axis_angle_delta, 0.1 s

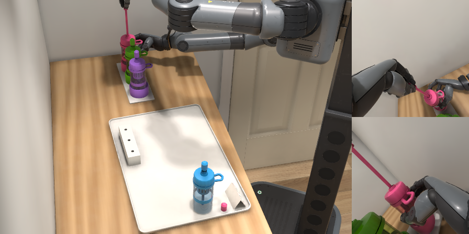R 720 -32 89, 51 82 -25, 85 -53 0, 50, tips 17 12 124, 26 78 125, 6 78 125, -14 43 57. L 718 -22 297, 3 -3 -100, -66 75 -4, 0, tips 17 -40 124, 24 -56 125, 6 -52 125, -13 -41 61. Camera -85 1511 1183, 28 -72 -64, -93 -37 0

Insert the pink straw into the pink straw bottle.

right position: 0.0 0.0 0.0; rotation: 0.61 0.80 0.03 0.1; gripper: 3.5; thumb: 0.3 3.0 -0.5; index: 0.0 -1.5 -0.3; middle: -0.1 -1.6 -0.4; ring: 0.0 0.0 0.0
left position: 0.0 0.0 -0.3; gripper: 0.0; thumb: 0.1 -0.5 -0.1; index: 0.0 0.4 -0.1; middle: 0.0 0.1 -0.1; ring: 0.0 0.0 0.0
